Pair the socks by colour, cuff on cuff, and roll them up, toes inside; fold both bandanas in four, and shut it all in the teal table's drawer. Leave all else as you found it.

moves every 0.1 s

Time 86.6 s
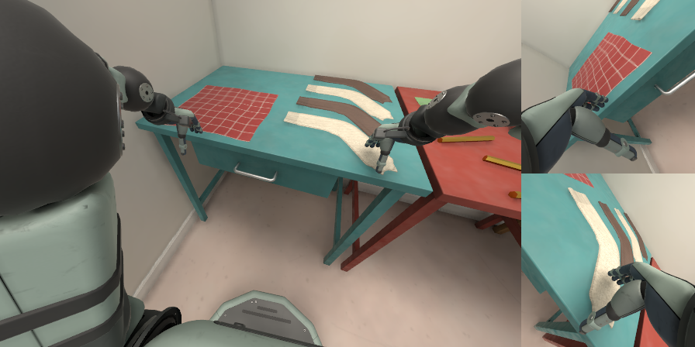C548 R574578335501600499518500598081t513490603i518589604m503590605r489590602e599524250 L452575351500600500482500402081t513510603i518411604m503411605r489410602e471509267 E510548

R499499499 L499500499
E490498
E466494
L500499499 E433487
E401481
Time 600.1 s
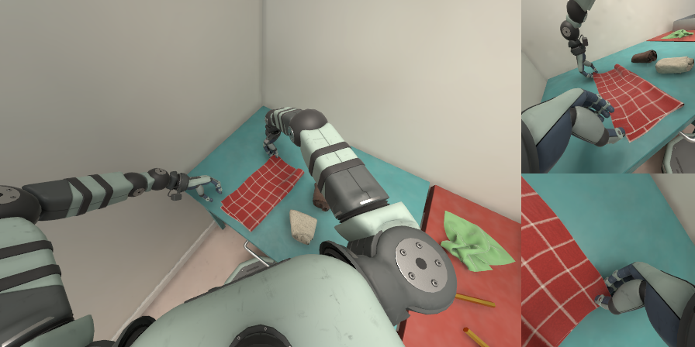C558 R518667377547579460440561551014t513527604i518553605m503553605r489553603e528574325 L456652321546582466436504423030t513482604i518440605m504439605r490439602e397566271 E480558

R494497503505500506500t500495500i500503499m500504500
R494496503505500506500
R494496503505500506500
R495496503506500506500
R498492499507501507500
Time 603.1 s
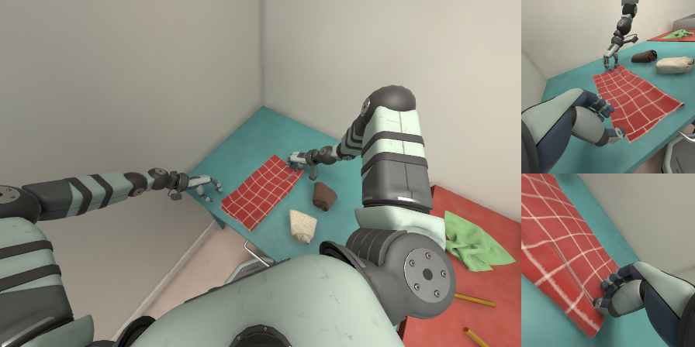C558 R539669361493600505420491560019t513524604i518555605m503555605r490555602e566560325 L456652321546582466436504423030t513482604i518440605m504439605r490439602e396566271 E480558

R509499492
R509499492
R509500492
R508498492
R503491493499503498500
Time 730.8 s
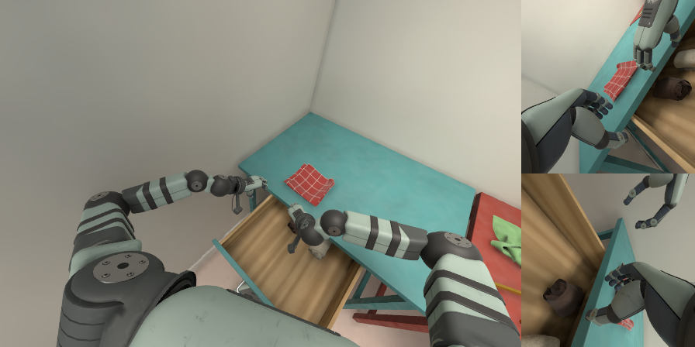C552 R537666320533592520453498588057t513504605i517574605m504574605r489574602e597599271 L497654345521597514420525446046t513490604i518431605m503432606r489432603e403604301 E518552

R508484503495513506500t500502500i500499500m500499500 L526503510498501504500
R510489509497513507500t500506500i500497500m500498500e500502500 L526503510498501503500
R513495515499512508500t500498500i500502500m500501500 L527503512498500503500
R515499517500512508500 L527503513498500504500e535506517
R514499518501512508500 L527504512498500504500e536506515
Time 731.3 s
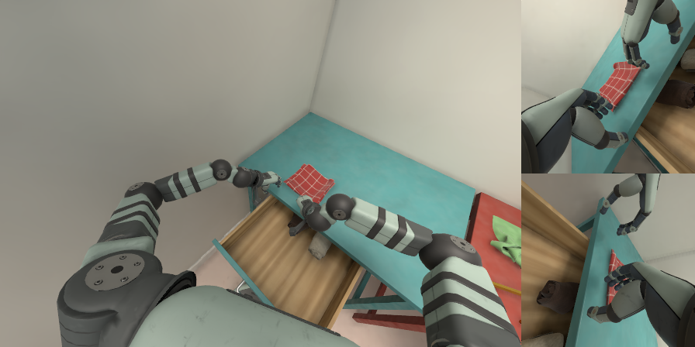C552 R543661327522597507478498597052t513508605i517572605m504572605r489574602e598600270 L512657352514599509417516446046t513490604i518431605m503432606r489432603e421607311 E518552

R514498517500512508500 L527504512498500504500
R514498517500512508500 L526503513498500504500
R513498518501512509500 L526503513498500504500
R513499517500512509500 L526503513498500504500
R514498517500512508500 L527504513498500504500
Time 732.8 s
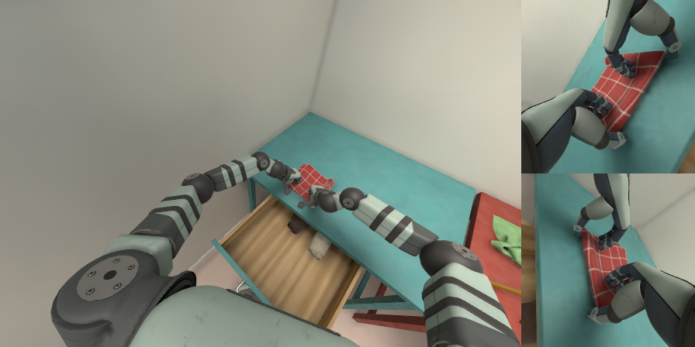C552 R555670343500600503512497599054t513506605i517573605m504573605r489574602e599603267 L535669365503600502416504446046t513490604i518431605m503432606r489432603e453607318 E518552

hold
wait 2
R499499499
R498499499
hold
hold
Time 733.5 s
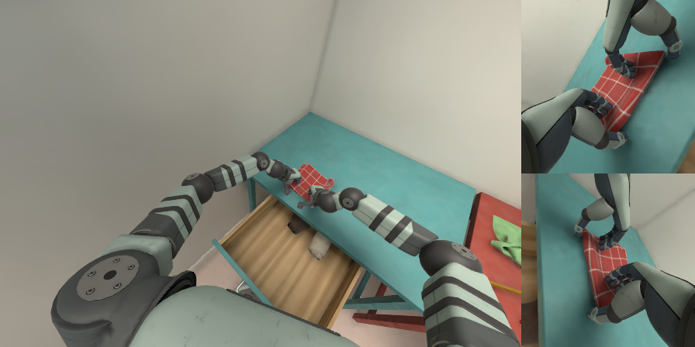C552 R555670343500600503512497599054t513506605i517573605m504573605r489574602e599603268 L535669365503600503416504445046t513490604i518431605m503432606r489432603e454607318 E518552

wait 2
L500500499499500500500
R499500499
R499501499 L500500498
R500501499 L499501498
R500501499
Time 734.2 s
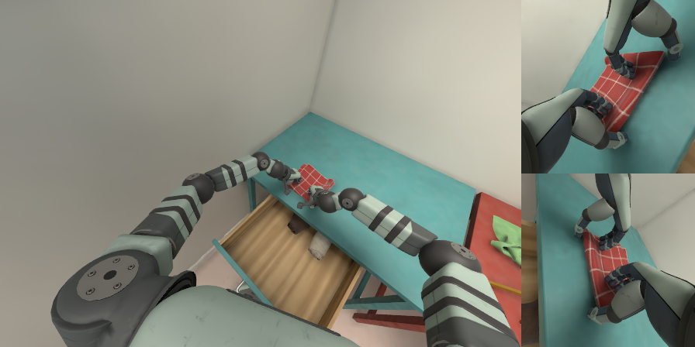C552 R554670343500600503512497599054t513506605i517573605m504573605r489574602e598603268 L535670365503600502416503445046t513490604i518431605m503432606r489432603e454607318 E518552

L499500499
R499501499 L500500499
L500500499
hold
hold
L499500499
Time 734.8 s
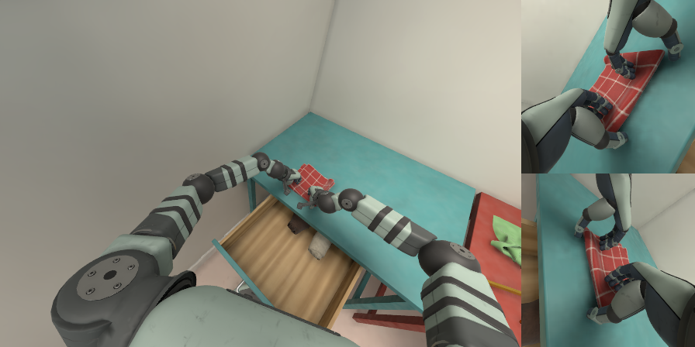C552 R554671343500600503512497599054t513506605i517573605m504573605r489574602e598603268 L535670365503600502416503445046t513490604i518431605m503432606r489432603e454607318 E518552

R500500499
L499500499
R500501499 L500500499
L500501499
R499501499
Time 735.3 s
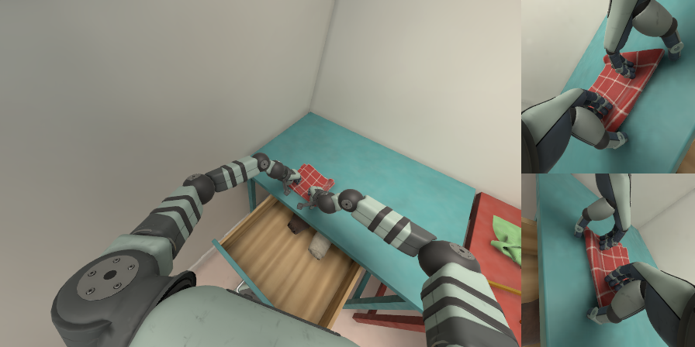C552 R554671343500600503512497599054t513506605i517573605m504573605r489574602e598603268 L535671365503600502416503445046t513490604i518431605m503432606r489432603e454608318 E518552

L499500498
R500500499 L499501498
R500500499
hold
L500499499
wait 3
R500500499
Rm499500500 L499500499
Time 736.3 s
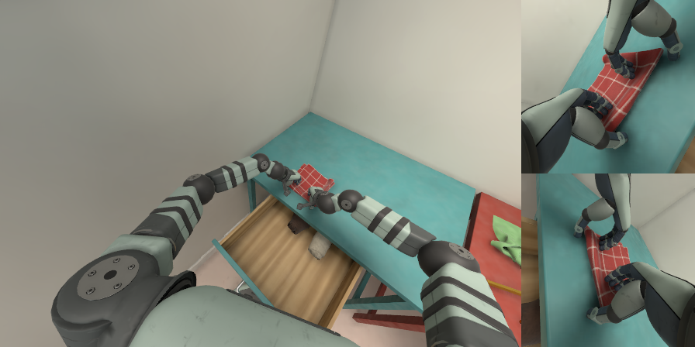C552 R554672343500600503512497599054t513506605i517573605m504573605r489574602e598603268 L535671365503600502416503445046t513490604i518431605m503432606r489432603e454608317 E518552

R500500499 L499501499
hold
R499501499 L500501499
hold
R500500499
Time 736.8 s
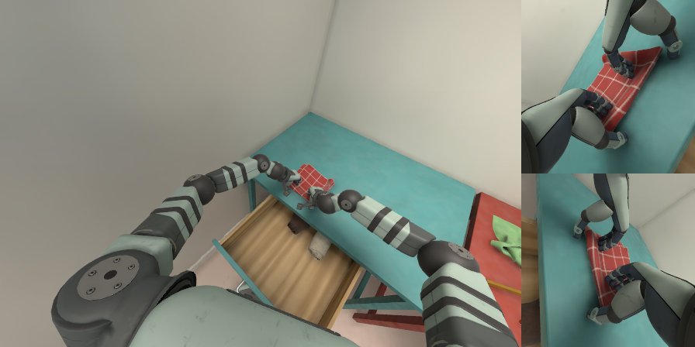C552 R555672343500600503512497599054t513506605i517573605m503573605r489574602e598603268 L535672365503600502416503445046t513490604i518431605m503432605r489432603e455608317 E518552

L499500499
Rm501500500
hold
L500500499
hold
hold
Lm501499499
hold
R499501499
L499501499
R499500499 Lm499500501
L499500499
Rm499500500
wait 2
R500500500t500503500i500497500m500496500r500496500 L500501499t500496500i500504500m500503500r500504500
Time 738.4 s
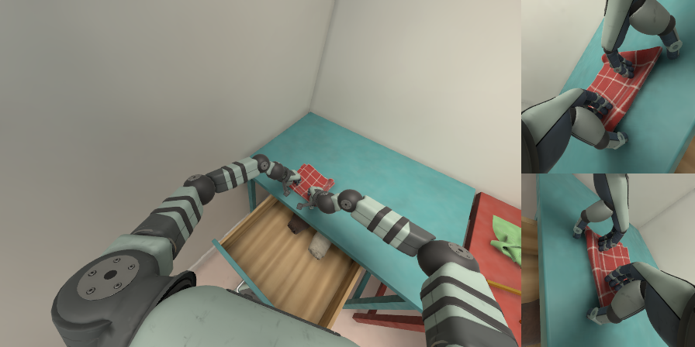C552 R554672343500600503512497599054t512506605i517573605m503573605r489574602e598603268 L535672365503600502416503446046t513490604i518431605m503431605r489432603e455608318 E518552

R500500501t500505500i500495500m500495500r500495500 L501500500t500495500i500505500m500505500r500505500
R500500502r500495500 L502500501i500505500m500505500r500505500
R500500503t500505500i500495500m500495500r500495500 L502500502t500495500i500505500m500505500r500506500
R500500502t500504500i500495500m500495500r500495500 L502500501t500496500i500505500m500505500r500506500
R500500502t500504500i501495500m500495500r500495500 L502500501t500496500i500505500m500505500r500506500
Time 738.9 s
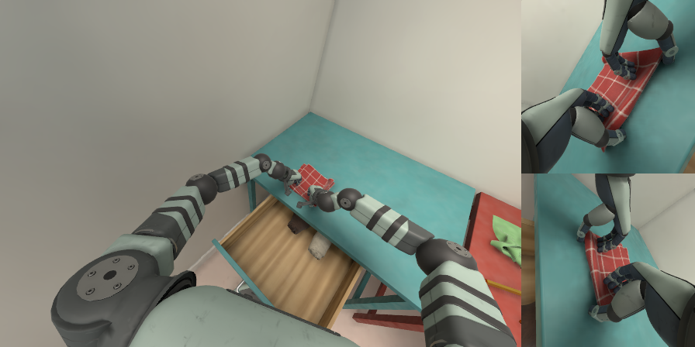C552 R555672345500600503512497599042t512511605i517566605m503566605r489566602e597603269 L537672366503600502416503446033t513484604i518439605m503438605r489440603e456608318 E518552

R500500502t500504500i501495500m500495500r500495500 L502500501t500496500i500505500m500505500r500506500
R500501502t500504500i500495500m500495500r500495500 L502500501t500496500i500505500m500505500r500506500
R500500502t500504500i500495500m500495500r500495500 L502501501t500496500i500505500m500505500r500506500
R500500502t500505500i500495500m500495500r500495500 L502500501t500496500i500505500m500505500r500506500
R500500503t500505500i500494500m500495500r500495500 L501500501t500495500i500505500m500505500r500506500
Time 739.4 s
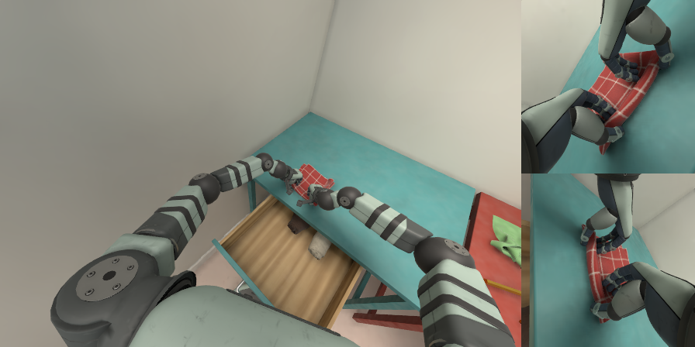C552 R555672347500600503512497599031t513516605i518559605m503559605r489558602e597603270 L538672367503600502416503446021t513479605i518446605m503445605r489449603e459607318 E518552

R500501502t500505500i500494500m500495500r500495500 L501501501t500495500i500505500m500505500r500506499
R500501502t500505500i500494500m500495500r500495500 L502501501t500495500i500505500m500505500r500506499
R500500502t500505500i500494500m500495500r500495500 L502500501t500494500i500506500m500505500r500506500
R500500502t500506500i500494500m500495500r500495500 L501500501t500493500i500506500m500505500r500505500
R500501502t500506500i500493500m500495500r500495500 L501501502t500492500i500506500m500505500r501506500
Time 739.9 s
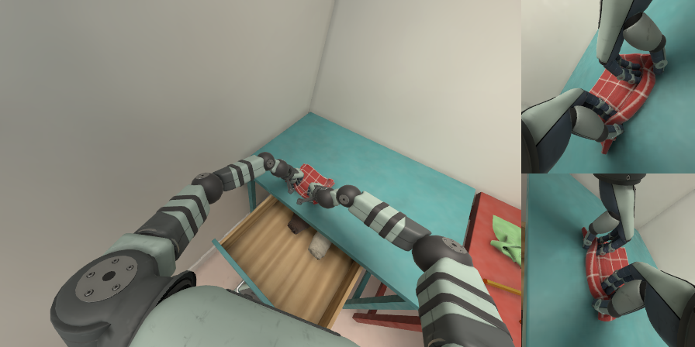C552 R555672348500600503512497599019t513521605i518553606m503553605r489552602e596603271 L539672368503600502416503446013t513477605i518451606m503451605r489456603e461606318 E518552

R500501502t500506500i500493500m500495500r500495500 L501501501t499497499i500507499m500506500r501506499
R500500502t500506500i500492499m500495500r500495500 L500501500i500508499m500506500
R500501502t499507500i500491499m500495500r500495500 Li499508498m500506499
R500501503t499507499i500491498m500495500r500494500 L499500500m500506499
Rt499507499i500492498m500494500r500494500 Lt500488498i499504499m500502499
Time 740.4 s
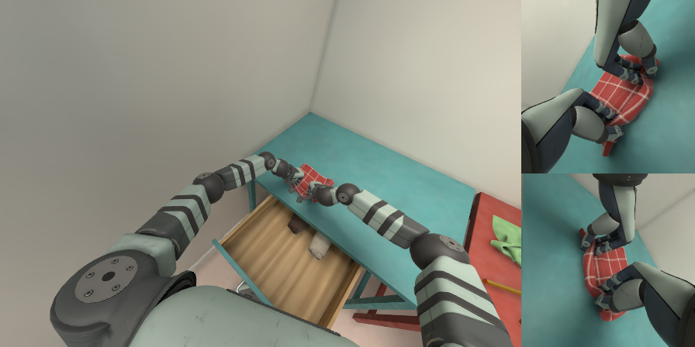C552 R555672350500600503512497599004t513528605i518544606m503546606r489543603e595602272 L540672368503600502416503446009t513480606i518458605m503458606r490461602e462606318 E518552

R500500500t500508499m500494500r500494500 Lt501481496i499506498m500502499
Rt500503499i499498499m500494499 Lt502475493i499510496m500504497
Rt500506499i499496499m500498499 Lt501475492i499511495m501505497
Rt500513496i498492497m501497498 Lm501505498
Rt501519493i499488495m501495497 Li498510496
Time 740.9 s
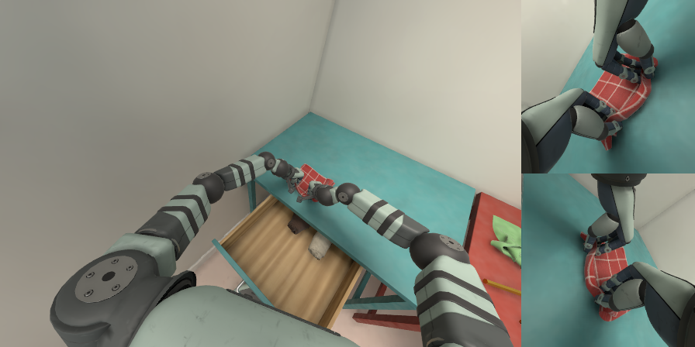C552 R555672350500600503512497599001t513529605i518543606m503542606r489538603e595602272 L540672368503600502416503445000t515472605i520460605m504459605r490461602e462606318 E518552

Rt501522491i498486494m501494497 L500500499m500505498
Lt500480493
Rt501521492i496488495 Lm500505498
hold
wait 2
Li499511495
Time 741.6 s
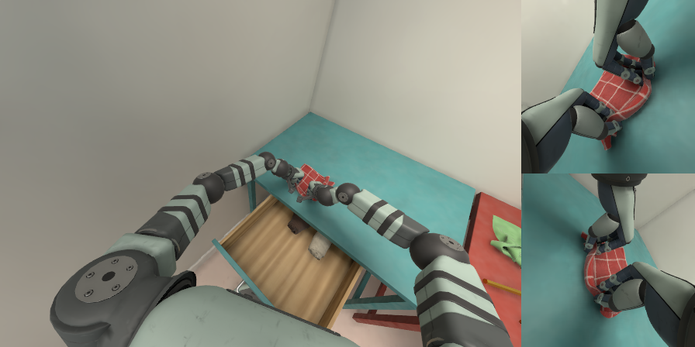C552 R555672350500600503512497599000t514529605i522541605m504542605r489539603e595602272 L540672368503600502416503445000t514472605i518460605m504460605r490461602e462606318 E518552

R499496499501500499500 L499496499501500499500
R499490498502500498500 L498490498502500498500
R498486497502500498500 L497485497502500498500
R498484496503500498500 L496482497503500498500
R497483496503500498500 L496481496503500497500
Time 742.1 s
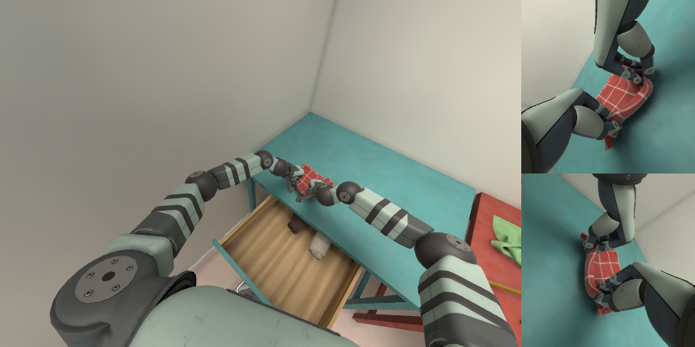C552 R555667349503600507512493599000t514529605i522541605m503542606r489539603e596600271 L539667367506600505416507446000t513472605i514459605m504460605r490461602e456605318 E518552

R496481494502500498500 L496480494
R495479493501500498500 L495480493501500498500
R495479493501500498500e500497502 L494479494502500498500e489499501
R495479493501500498500 L494479493
R495480492501500498500 L494479493502500499500
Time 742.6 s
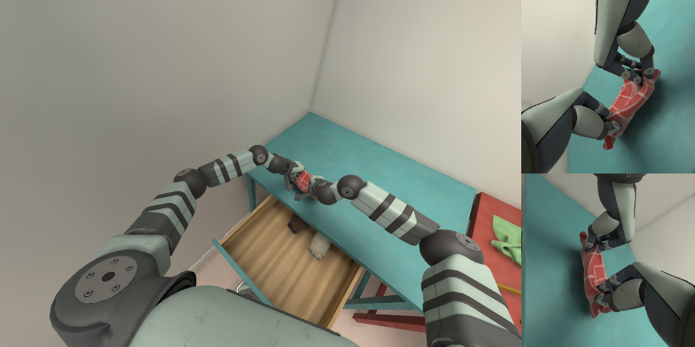C552 R552655346507599510512489599000t514529605i522540605m503542606r489539603e597597272 L537654364509599508417512446000t513472605i514459605m504460605r490461602e449604319 E518552

R495479493502500498500 L495479493502500498500
R495479493 L495480493501500498500
R495479493501500499500 L494479494501500498500
R495479492501500498500e496495505 L495479493502500499500e493496501
R493480490e495493506 L493480491502500499500e493497501
